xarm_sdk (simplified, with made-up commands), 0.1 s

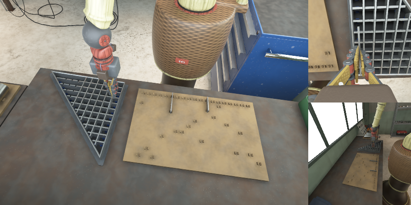R 439 -248 92, -1 2 -100, 11 -99 -2, 3. Camera 856 15 714, -55 -11 -83, -26 97 4
arm.set_servo_cartesian([439.0, -247.8, 92.2, -179.0, 0.2, 6.1])
arm.set_gripper_position(20)

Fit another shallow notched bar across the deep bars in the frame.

arm.set_servo_cartesian([436.7, -312.6, 91.4, -179.7, 0.3, 5.9])
arm.set_gripper_position(0)
